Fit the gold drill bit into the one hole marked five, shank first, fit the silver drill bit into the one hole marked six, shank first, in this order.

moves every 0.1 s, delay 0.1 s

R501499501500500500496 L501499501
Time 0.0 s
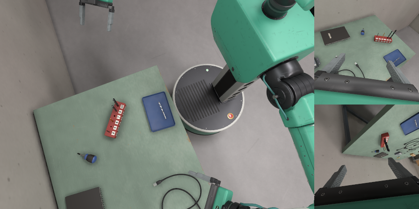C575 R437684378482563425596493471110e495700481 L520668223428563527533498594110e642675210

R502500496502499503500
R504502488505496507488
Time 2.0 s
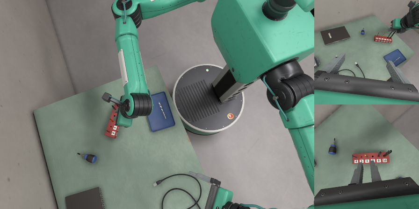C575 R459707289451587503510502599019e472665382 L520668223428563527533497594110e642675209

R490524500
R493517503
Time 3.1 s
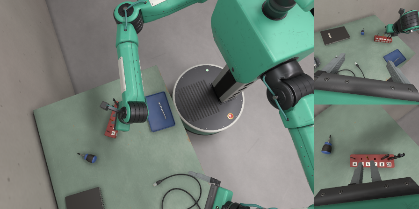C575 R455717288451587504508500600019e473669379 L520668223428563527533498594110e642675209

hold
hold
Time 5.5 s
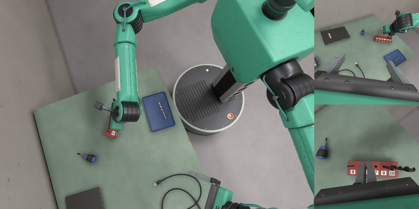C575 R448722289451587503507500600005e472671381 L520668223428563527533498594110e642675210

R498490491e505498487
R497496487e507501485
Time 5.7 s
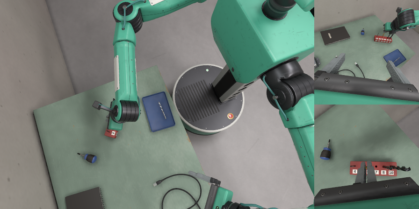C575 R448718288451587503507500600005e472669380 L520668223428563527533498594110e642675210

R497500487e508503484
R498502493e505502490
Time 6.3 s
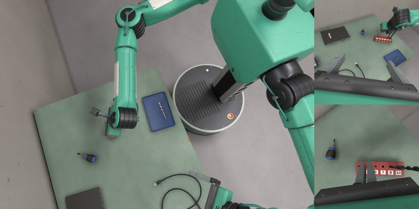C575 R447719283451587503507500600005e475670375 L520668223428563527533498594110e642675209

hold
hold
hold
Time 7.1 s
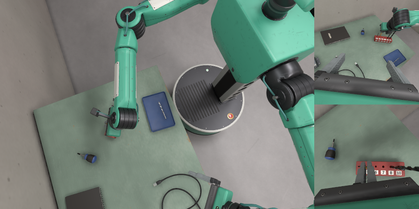C575 R447720283451587504507500600005e475670375 L520668223428563527533498594110e642675209

R501504501499500500500
R501504501
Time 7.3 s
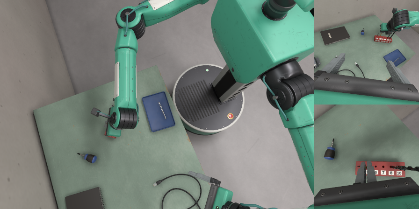C575 R447721283451587503507500600005e475671375 L520668223428563527533498594110e642675209

R501504501
R500504501
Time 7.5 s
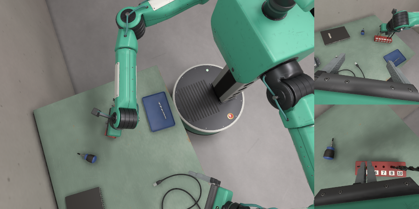C575 R447722283451587503507501600005e475671375 L520668223428563527533498594110e642675209

R500504502
R501504502
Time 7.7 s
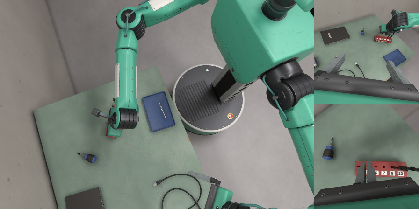C575 R447723283451587503507501600005e475672375 L520668223428563527533498594110e642675209

R501504501
R501504501
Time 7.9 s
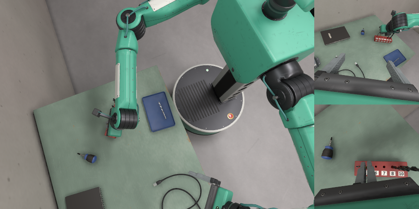C575 R447725283451587503507501600005e475673375 L520668223428563527533498594110e642675209

R501504501
R500504501
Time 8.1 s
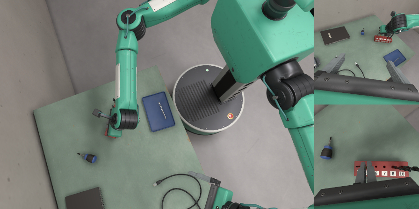C575 R447726283451587503507501600005e475673375 L520668223428563527533498594110e642675209

R500503502
R501502502
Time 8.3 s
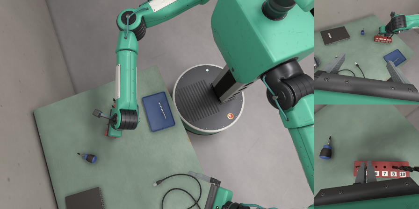C575 R447726283451587503507501600005e475674375 L520668223428563527533498594110e642675209

hold
hold
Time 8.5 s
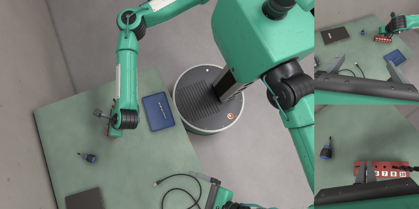C575 R447726283451587503507501600005e475674375 L520668223428563527533498594110e642675209

R500499501500500500500
hold
hold
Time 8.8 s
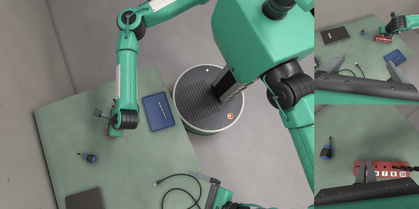C575 R447726283451587503507501600005e475674375 L520668223428563527533498594110e642675209

hold
R500499501499500500510
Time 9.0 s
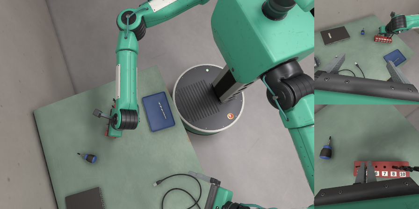C575 R447726283451587503507501600005e475674375 L520668223428563527533498594110e642675209

hold
hold
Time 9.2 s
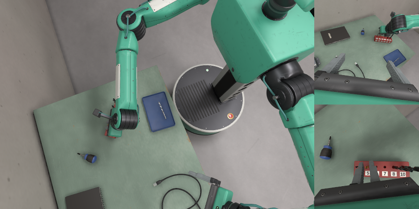C575 R447727283451587502508501600015e475674375 L520668223428563527533498594110e642675209

R501499502
hold
hold
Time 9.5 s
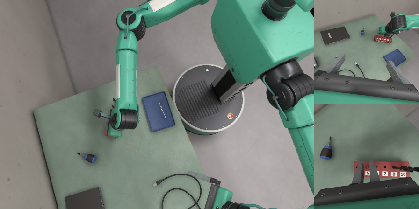C575 R447727283451587502508502600015e475674375 L520668223428563527533498594110e642675209

R503496501
R506492501
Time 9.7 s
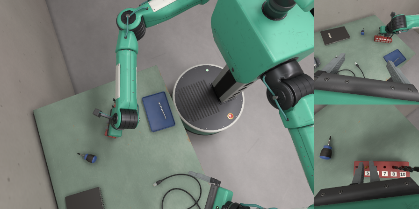C575 R447727283451587502508502600015e475674376 L520668223428563527533498594110e642675209

R510485501500501499500
R515480502499502498500
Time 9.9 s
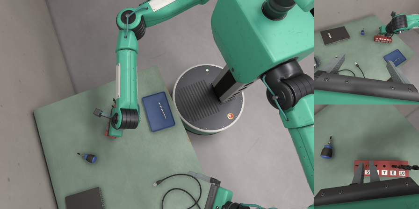C575 R448725283451587502507502600015e475673376 L520668223428563527533498594110e642675209

R524483506493506495500
R532490512487511492503
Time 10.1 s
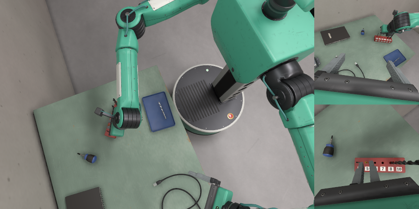C575 R451721283452588502509502600015e475671376 L520668223428563527533498594110e642675209

R540499518481517487500
R545504521478522482503e493535537
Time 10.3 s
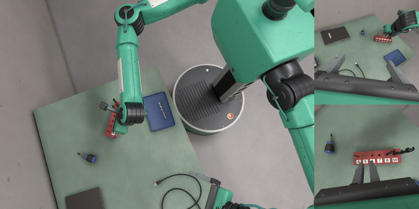C575 R458719285458591498517511598016e473673380 L520668223428563527533497594110e642675209

R548506523478524479500e498544536
R550506523480525477500e502545537
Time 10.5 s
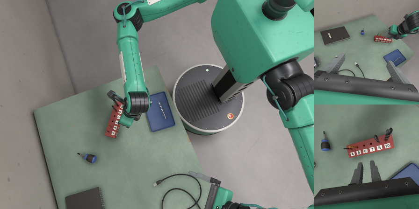C575 R467719290469594488535523591019e471680388 L520668223428563527533498594110e642675209

R550506523482525475500
R550506523484524474504
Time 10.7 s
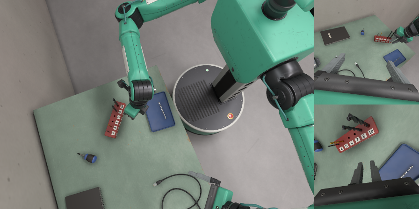C575 R478721295483596478555528578019e471689397 L520668223428563527533498594110e642675210

R549506523486524472500
R547507521489522472500
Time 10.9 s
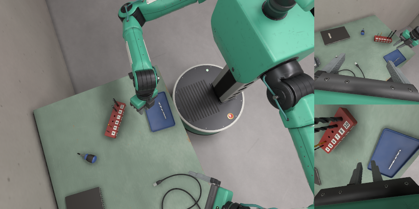C575 R489722300497595468574524563023e473699405 L520668223428563527533498594110e642675209

R538512515493517478500
R528518507495512484500
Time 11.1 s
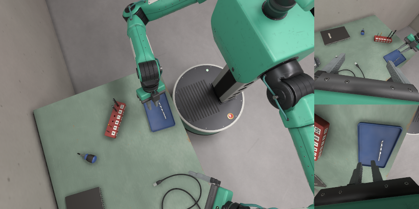C575 R499723305510591460587511548023e476708412 L520668223428563527533498594110e642675209

R517525499497506491500
R508527494
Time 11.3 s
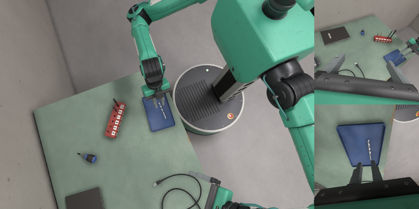C575 R505727307518588455592502539023e480715416 L520668223428563527533498594110e642675209

R504521494
R503514497
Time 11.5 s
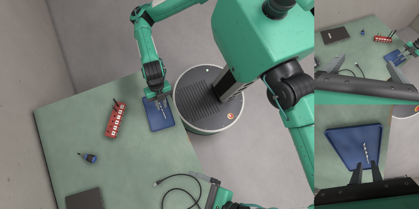C575 R507733305519587454593499538023e482718416 L520668223428563527533498594110e642675210

R501506499
hold
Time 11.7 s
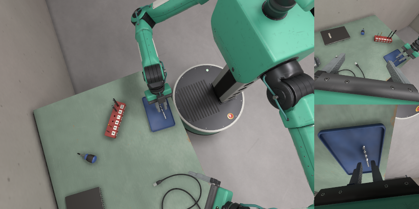C575 R507736304519587454593499538023e483720416 L520668223428563527533497594110e642675209

hold
R501500501500500500497
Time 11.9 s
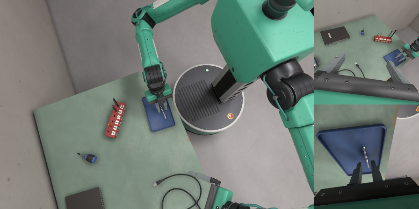C575 R507737304519587454593500538023e483720416 L520668223428563527533498594110e642675209

R501501502
R501503502500500500495
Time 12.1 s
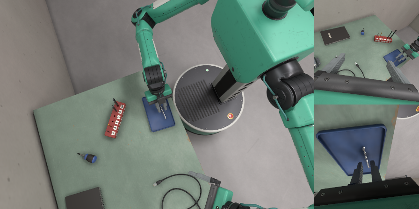C575 R508737304519587454593499538020e483720416 L520668223428563527533498594110e642675209

R501504503
R501504503500499500500
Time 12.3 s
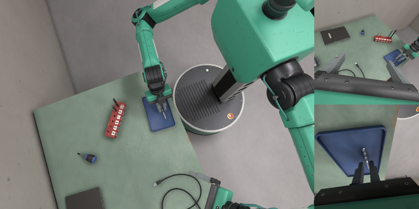C575 R508738304519587455593499538015e484720416 L520668223428563527533498594110e642675209

R501504502e503505500
R501504501
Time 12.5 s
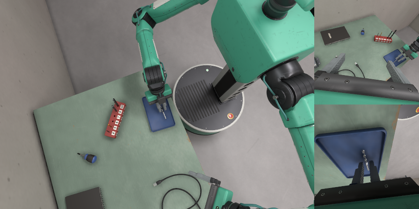C575 R508739305520587455592499539015e484721417 L520668223428563527533498594110e642675209

R501504501
R500504501
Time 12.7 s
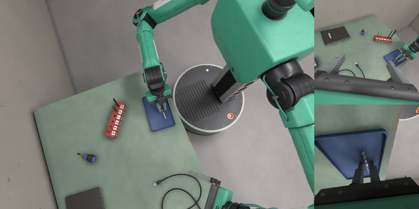C575 R508740305520587455592499539015e485722417 L520668223428563527533498594110e642675209

R501499501
R500499501
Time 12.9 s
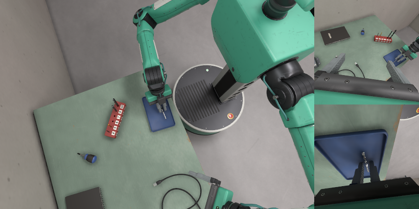C575 R508740305520587455592499539015e485722417 L520668223428563527533498594110e642675209

R500499501
hold
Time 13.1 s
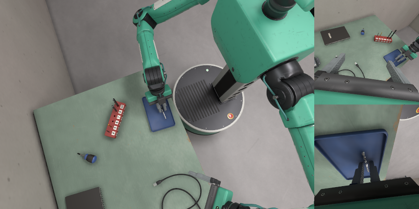C575 R508740305520587455592499539015e485722417 L520668223428563527533497594110e642675209

hold
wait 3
R501500501500500500485
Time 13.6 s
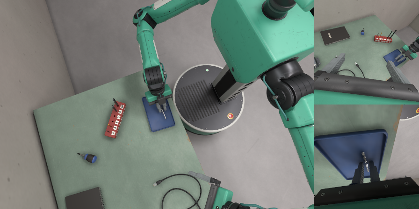C575 R508740305520587455592499539015e485722417 L520668223428563527533498594110e642675209

hold
hold
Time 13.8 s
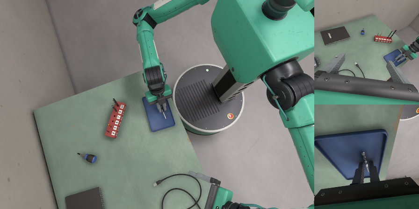C575 R508740305520587455592499539005e485722417 L520668223428563527533498594110e642675209

hold
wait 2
R500494501
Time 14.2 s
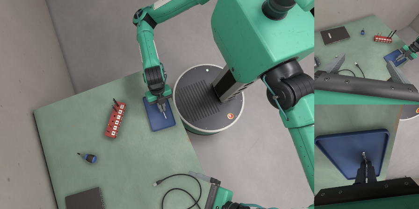C575 R508740305520587455592499539005e485722417 L520668223428563527533498594110e642675209

R500487501
R499478501499499502500
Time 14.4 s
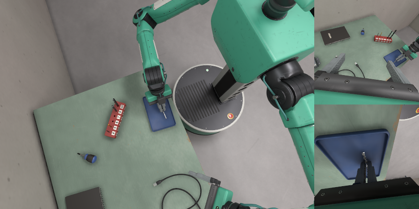C575 R508740305520587455592499539005e485722417 L520668223428563527533498594110e642675209

R497473500499498504500
R490476497499494512500
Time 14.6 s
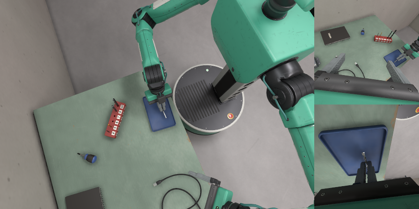C575 R508735305519587455592501539005e483720416 L520668223428563527533498594110e642675209

R482482495499488521500
R477487493500485527500
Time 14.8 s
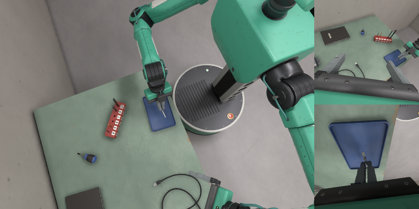C575 R505730304513588454590508543005e480716414 L520668223428563527533498594110e642675209

R473489492501483531500
R472490492504482533500
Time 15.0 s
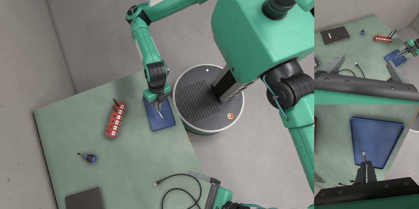C575 R500727302501589455581526553005e477710412 L520668223428563527533498594110e642675209

R472490492506483533500
R472489492509483532500
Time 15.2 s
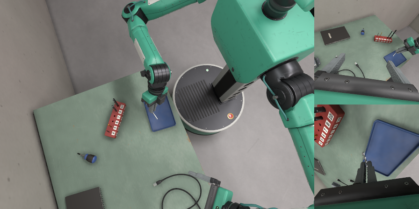C575 R494726300484588456564543564005e474703409 L520668223428563527533498594110e642675209

R472488493511484531500
R472488493513485530500
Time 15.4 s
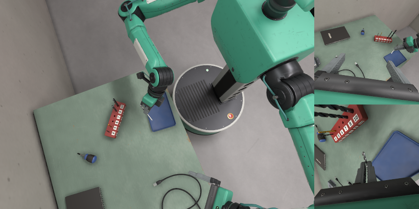C575 R488724298468585458542553574005e471695406 L520668223428563527533498594110e642675209

R473488493516485530500
R473488493518486530500
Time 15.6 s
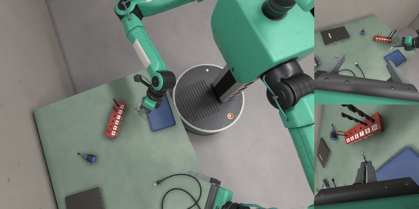C575 R481721296454579461521553582005e469687402 L520668223428563527533498594110e642675209

R473487493520488529500e499469477
R474486494522490528500e502467473
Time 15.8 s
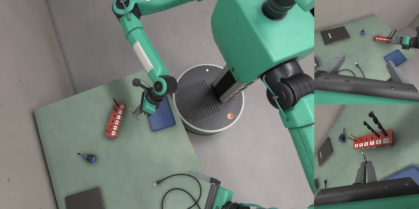C575 R475719294440572465499544590005e468679397 L520668223428563527533498594110e642675209

R475487494522491526500e504456471
R474491495518494520500e504460478
